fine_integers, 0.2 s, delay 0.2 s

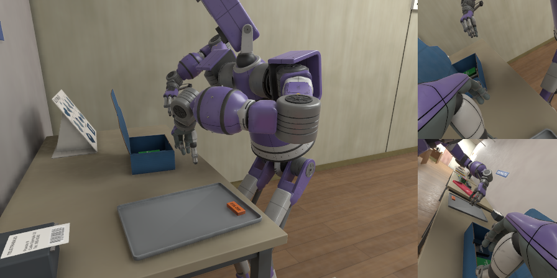R 197 -382 972, 22 27 -94, 60 72 35, 34, tips 15 22 124, 23 71 125, 6 71 125, -10 40 66. L 369 27 921, -14 1 -99, 23 97 -3, 76, tips 15 -1 124, 24 -92 125, 7 -92 125, -10 -40 66. Base. Camera 832 754 1230, -57 -77 -29, -80 60 -1
19671,-38169,97246,10213,27988,5003,3371,1519,2226,12438,2328,7080,12506,634,7114,12513,-997,4026,6575,36939,2746,92053,-3532,-29799,144,7559,1487,-122,12425,2395,-9197,12518,680,-9164,12536,-978,-3979,6621,0,0,0

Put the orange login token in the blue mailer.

19688,-38149,97270,10210,27976,5015,3389,1528,2197,12442,2330,7060,12508,633,7032,12499,-1022,4007,6554,37533,12827,91440,-3136,-29473,34,7572,1490,-94,12422,2389,-9183,12510,677,-9182,12537,-977,-3979,6630,-28,-14,0
